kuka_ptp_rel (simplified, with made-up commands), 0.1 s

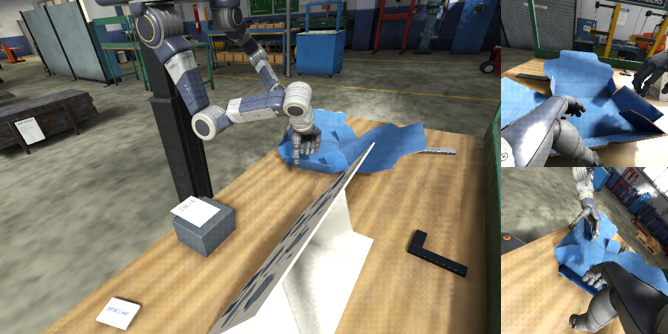R joints 6 28 -1 77 33 -103 -83, 478 -150 99, -1 -9 -100, 6 99 -9, 66, tips 15 6 125, 21 88 126, 4 88 125, -12 88 122, -27 89 109. L joints 80 48 -135 97 -25 -13 122, 417 79 58, 11 -69 -71, -99 -9 -7, 85, tips 15 8 124, 21 -94 126, 4 -90 125, -12 -103 122, -28 -90 108. Torso joints 676. Base. Camera 639 -867 521, -37 77 -53, 92 39 -8

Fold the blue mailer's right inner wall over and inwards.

R: PTP_REL {A1 -0.18, A2 -0.46, A3 -0.37, A4 -0.07, A5 -0.85, A6 0.81, A7 0.23}
L: GRIP(84.1)
